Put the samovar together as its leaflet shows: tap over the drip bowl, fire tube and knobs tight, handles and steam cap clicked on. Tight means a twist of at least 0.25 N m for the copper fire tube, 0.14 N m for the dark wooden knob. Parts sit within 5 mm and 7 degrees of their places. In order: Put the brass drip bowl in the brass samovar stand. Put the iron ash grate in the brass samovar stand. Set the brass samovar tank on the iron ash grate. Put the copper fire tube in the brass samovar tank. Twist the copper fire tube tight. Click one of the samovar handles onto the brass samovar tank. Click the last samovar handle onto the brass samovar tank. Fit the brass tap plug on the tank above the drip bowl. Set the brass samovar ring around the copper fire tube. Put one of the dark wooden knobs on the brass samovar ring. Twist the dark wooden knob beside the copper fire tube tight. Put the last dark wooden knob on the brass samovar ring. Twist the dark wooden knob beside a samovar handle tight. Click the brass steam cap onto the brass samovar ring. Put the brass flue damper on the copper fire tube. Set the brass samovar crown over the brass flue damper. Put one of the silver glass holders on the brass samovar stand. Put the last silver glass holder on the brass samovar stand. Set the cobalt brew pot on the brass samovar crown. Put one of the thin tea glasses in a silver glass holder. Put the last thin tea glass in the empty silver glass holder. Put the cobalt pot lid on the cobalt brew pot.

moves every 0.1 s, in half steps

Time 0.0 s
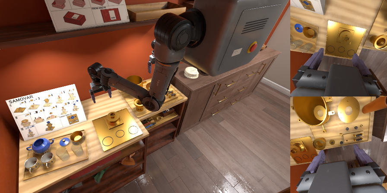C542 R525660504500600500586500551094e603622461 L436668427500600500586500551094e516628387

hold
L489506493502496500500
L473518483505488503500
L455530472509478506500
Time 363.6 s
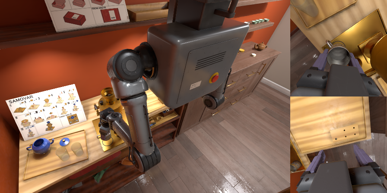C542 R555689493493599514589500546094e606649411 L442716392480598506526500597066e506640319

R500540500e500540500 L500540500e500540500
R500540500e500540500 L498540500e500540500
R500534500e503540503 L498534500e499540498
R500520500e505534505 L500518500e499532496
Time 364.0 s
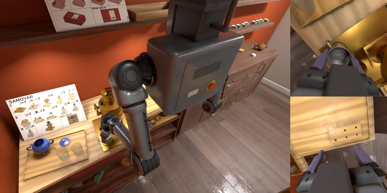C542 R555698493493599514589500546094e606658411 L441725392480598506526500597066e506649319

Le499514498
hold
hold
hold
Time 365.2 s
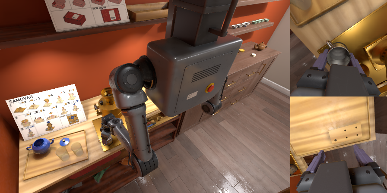C542 R555699493493599514589500546094e606660411 L442729392480598505526500597066e505651319

L500510500
L500508500
L500508500
L500506500
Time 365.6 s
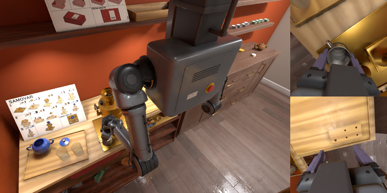C542 R555699493493599514589500546094e606660411 L442730392480598505526500597066e505651320

hold
L500500500
hold
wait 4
L500500500500500500520
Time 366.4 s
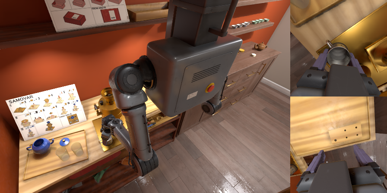C542 R555699493493599514589500546094e606660411 L442730392480598505526500597066e505651320

hold
hold
hold
hold
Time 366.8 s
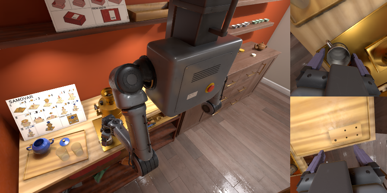C542 R555699493493599514589500546094e606660411 L442730392480598505526500597086e505651320

hold
Le510502509
Le526502521
Le532504529
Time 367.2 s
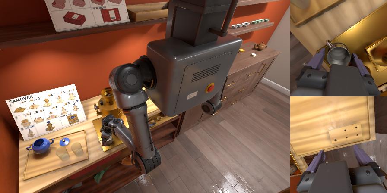C542 R555699493493599514589500546094e606660411 L442730392480598505526500597086e508652322

Le532504531
L500494500e525502525
L500480500e507498504
L500466500e493498486
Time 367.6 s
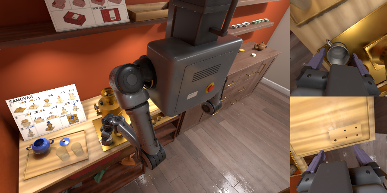C542 R556699494493599514589500546094e606660411 L442727392480598505526500597086e513652327

L498460500e485496478
L491458502e484498482
L476454504502496499500e491504502
L457450508505492497500
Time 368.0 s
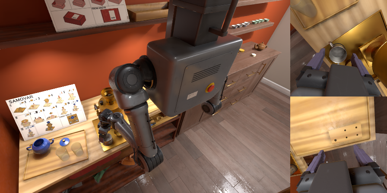C542 R555699493493599514589500546094e606660411 L438717392480598506524499597086e510652325

L438444509507488496500
L424442508510484494500
L414446505512482493500
L408456504514482495500
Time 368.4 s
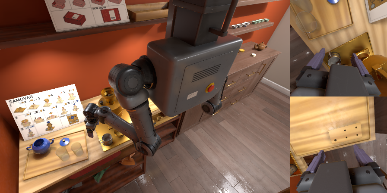C542 R555699493493599514589500546094e606660411 L421705394484598513512489599086e510657343

L409470502514480495500e452520599
L409484500516478496500e437514594
L409498500517478496500e433506597
L406506497517478496500
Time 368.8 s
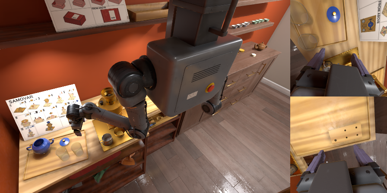C542 R555699493493599514589500546094e606660411 L401703394485596523495476597086e498660367

L401504492519476497500
L397498484519474499500
L396500480519476499500
L397504474518476500500
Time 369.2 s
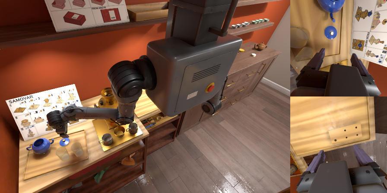C542 R555699493493599514589500546094e606660411 L378703391482592535477461589086e478656385

L398508472520476503500
L401512469520476503500
L402514465520474503500
L403516459519474505500
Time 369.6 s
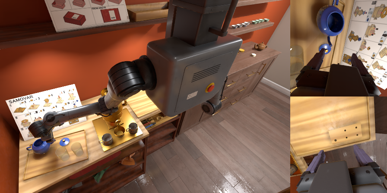C542 R555699493492599514589500546094e606660411 L356706385473585546462447576086e455646394

L405516458517476506500
L416514458515480506500
L435512465511484505500
L459508475507488504500
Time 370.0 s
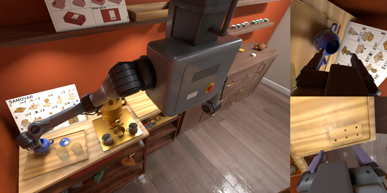C542 R555699493492599514589500546094e606660411 L341709378464578551455438564086e436637388

L483504485
hold
L499500498
hold
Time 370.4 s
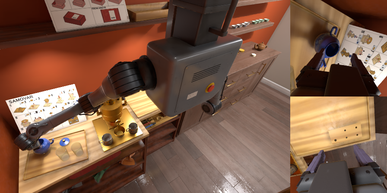C542 R555699493493599514589500546094e606660411 L338709376462577551454437562086e434636387

L500500498500500500460
L500500498500500500460
L500500500500500500460
hold
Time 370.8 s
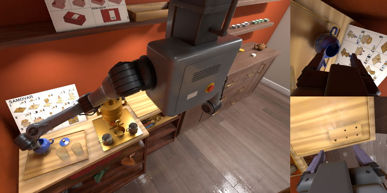C542 R555699493493599514589500546094e606660411 L338709376462577551454437562075e434636387

L500500500500500500460
L500500500500500500463
hold
hold
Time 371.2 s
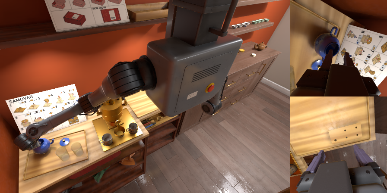C542 R555699493493599514589500546094e606660411 L338709376462577551454437562031e434636387

hold
hold
L497506503
L489522512500498500500
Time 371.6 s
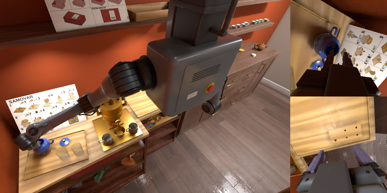C542 R555699493493599514589500546094e606660411 L338711377462577551454437562030e434636387

L482536522
L476548529498498500500
L476548529
L482536522
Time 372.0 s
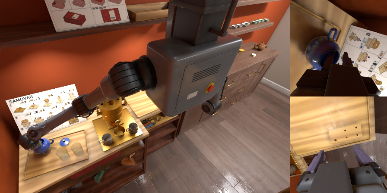C542 R555699493493599514589500546094e606660411 L333720383462578550453437562030e429634381

L490520514
L497508505
hold
hold
hold
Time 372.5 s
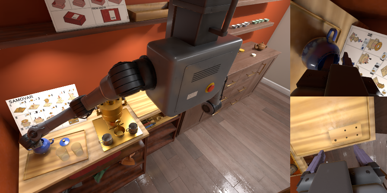C542 R555699493493599514589500546094e606660411 L332722384462578550453437562030e428634378

hold
L500502500500500500470
hold
hold
hold
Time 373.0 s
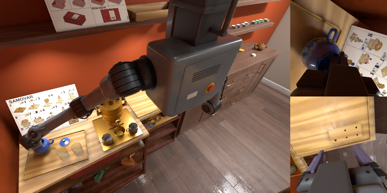C542 R555699493493599514589500546094e606660411 L332722384462578550453437562009e428634378

hold
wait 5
L502500500
hold
hold
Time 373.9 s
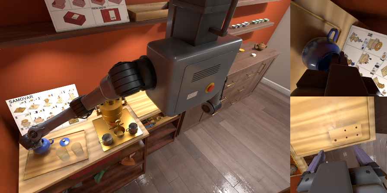C542 R555699493493599514589500546094e606660411 L332722384462578550453437562009e428634378

L502484500
L500466500
L498444501
L498424500
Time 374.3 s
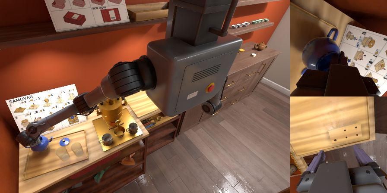C542 R555699493493599514589500546094e606660411 L333713384462578550453437562009e430633384

L498412500
L498412501
L498430501
L500452500
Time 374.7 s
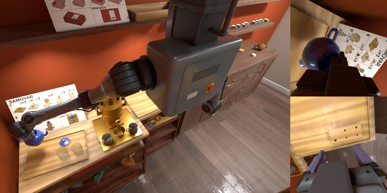C542 R555699493493599514589500546094e606660411 L332697384462578550453437562009e433633390

L500476500
hold
hold
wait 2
L500498500
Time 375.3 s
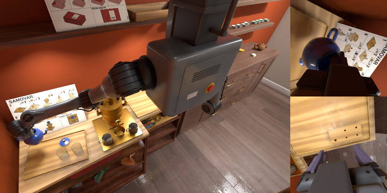C542 R555699493493599514589500546094e606660411 L332695384462578550453437562009e434633391

B496500500
B485500500
B471500500
B457500500
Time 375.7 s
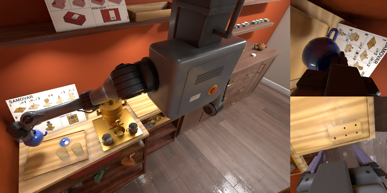C542 R558698489493599514589500546094e609660406 L335694380462578550453437562009e437633386

B448500500
B444500501
B445500501
B451500500
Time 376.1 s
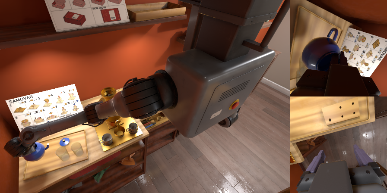C542 R571699467493599514589500546094e622660386 L348695358462578550453437562009e449633365

B462500500
B476499500
B490499500
hold
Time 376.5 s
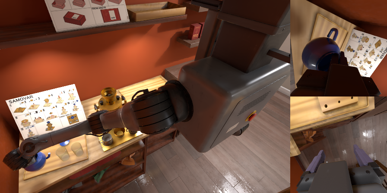C542 R578699457493599514589500546094e628660375 L355695347462578550453437562009e456633355

hold
hold
hold
hold
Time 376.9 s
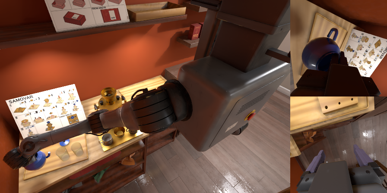C542 R577699458493599514589500546094e628660376 L354695348462578550453437562009e455633355

hold
L513486514
L527470532500498500500
L541458549
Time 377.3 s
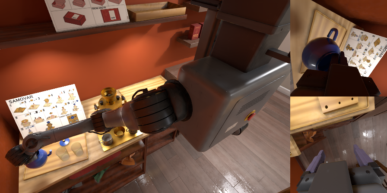C542 R577699458493599514589500546094e628660376 L357692351461578549453437562009e459634359

L551446560500498500500
L556442565500498500500
L557442568500498498500
L557442568500498498500
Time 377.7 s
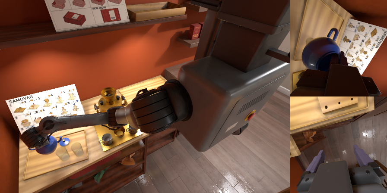C542 R577699458493599514589500546094e628660376 L369679365460578548451437561009e474639367

L556442565500498500500
L556442565500498500500
L557442568500498500500
L557444568500498500500
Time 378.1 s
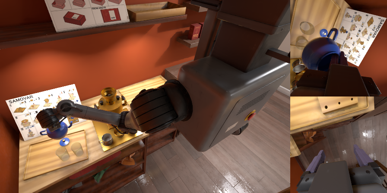C542 R577699458493599514589500546094e628660376 L382666380459578547450437560009e486646363

L557444568
L557444568500498498500
L557444568500498498500
L559446568500498500500
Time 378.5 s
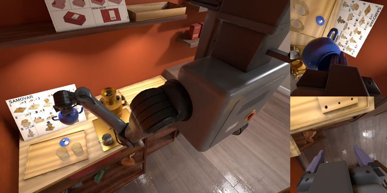C542 R577699458493599514589500546094e628660376 L395654395458578547449438559009e487653349

L559446568
L559448568500498500500
L559450570
L561452571500498498500
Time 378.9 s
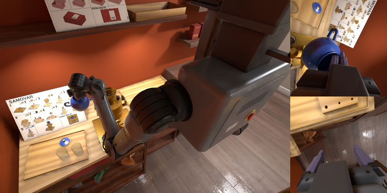C542 R577699458493599514589500546094e628660376 L408643410457578546448437558009e473652336

L563454571
L563458571500498500500
L563466571500498500500
L562480573500498500500
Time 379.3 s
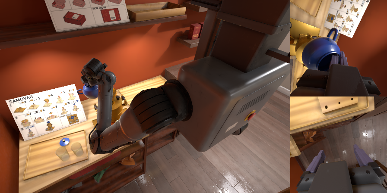C542 R577699458493599514589500546094e628660376 L423634426456578545447437557009e459643337

L562496573500498500500e477468544
L557514568500496500500
L548526557
L532534537
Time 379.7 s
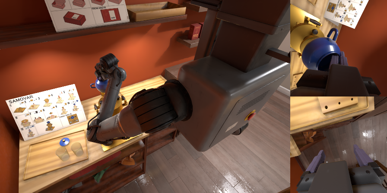C542 R577699458493599514589500546094e628660376 L436636441455578544445437556009e457639346

L514536518
L503524505
hold
L498498500500498500500
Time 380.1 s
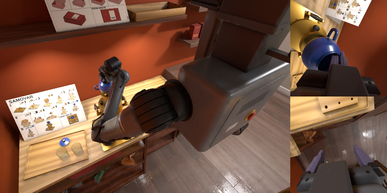C542 R577699458493599514589500546094e628660376 L438642443456578544445437556009e460641347

hold
hold
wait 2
L498496501
hold
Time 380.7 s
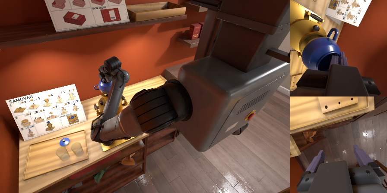C542 R577699458493599514589500546094e628660376 L437641443455578544445437555009e459640347

hold
hold
hold
L502502500
L504506501
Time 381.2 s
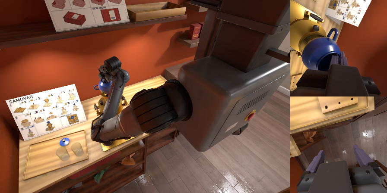C542 R577699458493599514589500546094e628660376 L438642444455578544445437555009e460640347

L504510499498498501500
L502510499
L500508500
L500508500
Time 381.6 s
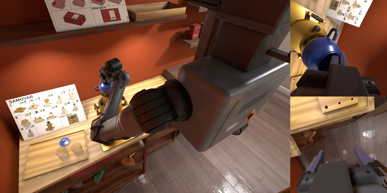C542 R577699458493599514589500546094e628660376 L438644443454578543445437555009e459641346

L500508500
L500510500
L500510500
L500510500
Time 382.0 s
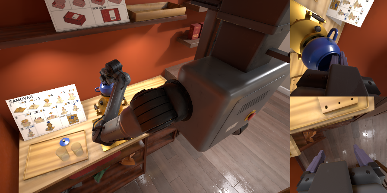C542 R577699458493599514589500546094e628660376 L438646443454578543445437555009e461642346

L500510500
L500508500
hold
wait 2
L500502500500500500519
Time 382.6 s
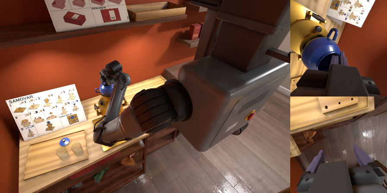C542 R577699458493599514589500546094e628660376 L438648444454578543445437555009e462643345

hold
hold
hold
hold
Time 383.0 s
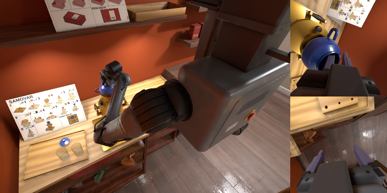C542 R577699458493599514589500546094e628660376 L438648443455578543445437555028e462643345

L500500500
L505494495
L511480490
L516468484
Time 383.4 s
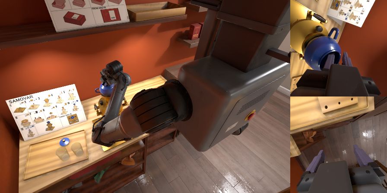C542 R577699458493599514589500546094e628660376 L439646442454578543445437555028e460641345

L522460479
L522464479
L519470482
L513480489
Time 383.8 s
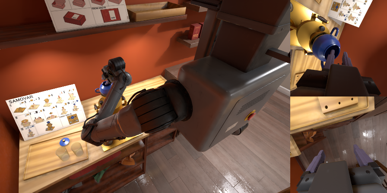C542 R577699458493599514589500546094e628660376 L444638438454578543445437555028e452635343

L505492495
hold
hold
L488488499
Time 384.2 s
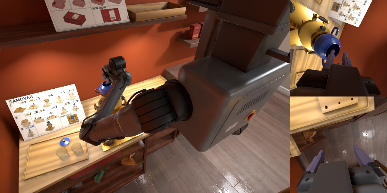C542 R577699458493599514589500546094e628660376 L444637437454578543445437555028e451635342

L472478495499500498500
L454478486497502495500
L442488477495504495500
L445508464493504494500
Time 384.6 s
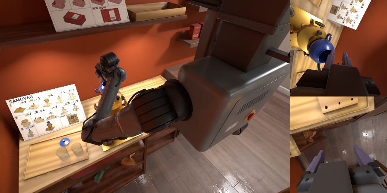C542 R577699458493599514589500546094e628660376 L435633434457580542444440557028e453636342

L454524453493506494500e513522472
L448538444491506494500
L439546439490506491500
L437554439488506489500
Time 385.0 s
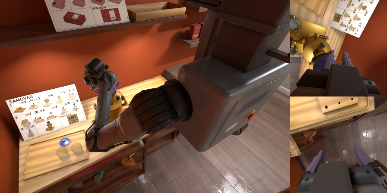C542 R577699458492599514589500546094e628660376 L423641423464585539443447564028e458643337

L441560440486506490500
L445566441486506490500
L445568441488506491500
L448570444488506491500
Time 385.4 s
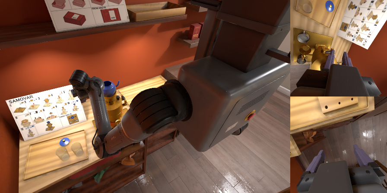C542 R577699458493599514589500546094e628660376 L410655409474591532443458571028e466648335

L451572442486506490500
L451572440486506490500
L451570440486504490500
L453570439486504490500
